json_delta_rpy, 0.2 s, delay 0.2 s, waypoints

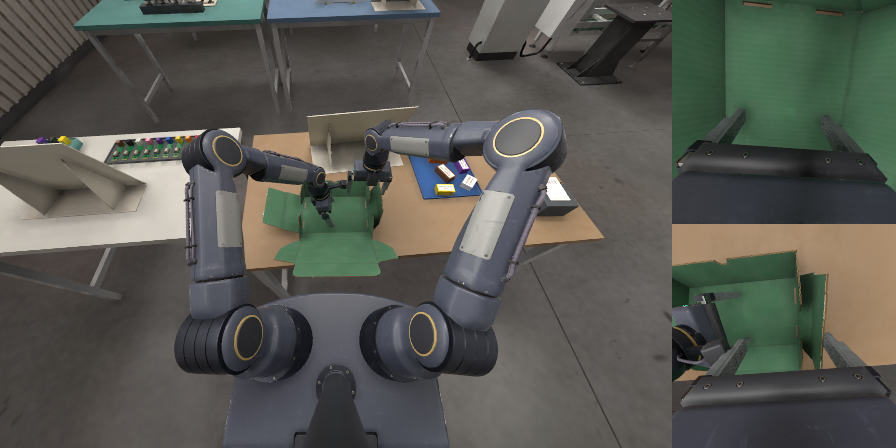R 528 -103 155, 0 7 -100, 2 -100 -7, 110. L 528 20 17, 0 -26 -97, -100 -1 0, 110. Base. Head 0 60. Camera 39 0 775, 50 0 -87, 0 -100 0

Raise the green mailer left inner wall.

{"right": {"position": {"x": 0.8, "y": -7.3, "z": 19.3}, "rotation": {"roll": 0.3, "pitch": -0.1, "yaw": 0.0}}, "left": {"position": {"x": -0.4, "y": 0.0, "z": -6.7}, "rotation": {"roll": 0.1, "pitch": -0.1, "yaw": 0.2}}, "base": {"forward": -0.1, "left": 0.0, "turn_left": 0.0}}
